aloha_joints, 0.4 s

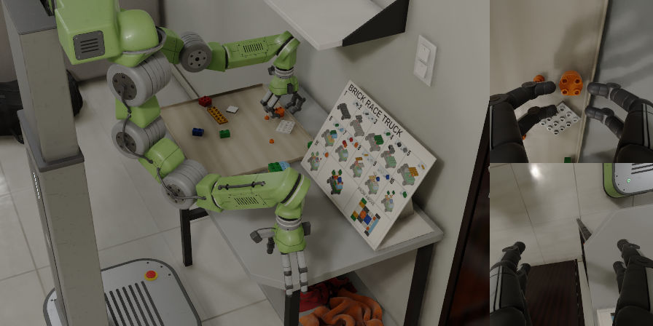R joints 55 -6 46 78 107 163 -30, 312 -529 101, 0 0 -100, 14 99 0, 126, tips 18 -74 147, 18 74 147, -18 74 147, -18 -74 147. L joints -1 44 7 37 146 107 -30, 656 182 22, 0 0 -100, 100 5 0, 39, tips 19 27 131, 18 -28 131, -18 -28 131, -18 27 131. Torso joints 651. Base. Camera -323 -1700 1439, 32 72 -61, 91 -41 0
[-0.024, 0.768, 0.125, 0.651, 2.546, 1.875, -0.524, 0.31, 0.019, 0.027, 0.131, 0.018, -0.028, 0.131, -0.018, -0.028, 0.131, -0.018, 0.027, 0.131, 0.966, -0.111, 0.800, 1.365, 1.870, 2.837, -0.531, 1.00, 0.018, -0.074, 0.147, 0.018, 0.074, 0.147, -0.018, 0.074, 0.147, -0.018, -0.074, 0.147, 0.651, 0.000, 0.000, 0.000]

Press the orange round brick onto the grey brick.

[-0.024, 0.772, 0.114, 0.646, 2.555, 1.857, -0.516, 0.22, 0.019, 0.025, 0.130, 0.018, -0.020, 0.131, -0.018, -0.020, 0.131, -0.018, 0.021, 0.130, 0.966, -0.110, 0.800, 1.365, 1.870, 2.837, -0.530, 1.00, 0.018, -0.074, 0.147, 0.018, 0.074, 0.147, -0.018, 0.074, 0.147, -0.018, -0.074, 0.147, 0.651, 0.000, 0.000, 0.000]
